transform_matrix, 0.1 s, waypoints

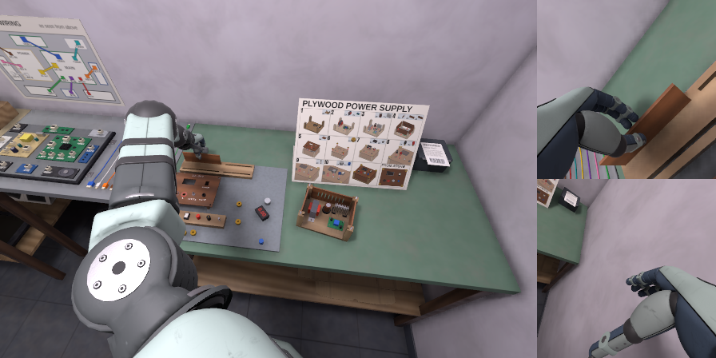R 332 -451 550, 0 0 -100, 100 0 0, 81, tips 13 -10 103, 18 89 104, 3 90 105, -11 90 102. L 414 694 70, 0 0 -100, -81 -59 0, 15, tips 13 -26 105, 20 -54 106, 6 -54 105, -8 -34 55. Base. Head 43 52. Camera 108 54 765, 45 42 -79, 69 -73 0
right matrix: 0.000 1.000 -0.002 0.332 1.000 0.000 0.000 -0.451 0.000 -0.002 -1.000 0.550; gripper: 0.081; thumb: 0.013 -0.010 0.103; index: 0.018 0.089 0.104; middle: 0.003 0.090 0.105; ring: -0.011 0.090 0.102
left matrix: 0.591 -0.806 -0.005 0.414 -0.806 -0.591 -0.001 0.694 -0.002 0.004 -1.000 0.070; gripper: 0.015; thumb: 0.013 -0.026 0.105; index: 0.020 -0.054 0.106; middle: 0.006 -0.054 0.105; ring: -0.008 -0.034 0.055
base: 0.000 0.000 0.000
head: 0.757 0.906

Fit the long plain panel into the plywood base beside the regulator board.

right matrix: 0.000 1.000 0.000 0.332 1.000 0.000 0.001 -0.452 0.001 0.000 -1.000 0.550
left matrix: 0.589 -0.808 -0.009 0.415 -0.808 -0.589 -0.002 0.694 -0.003 0.008 -1.000 0.064; gripper: 0.016; ring: -0.008 -0.034 0.056
head: 0.747 0.907
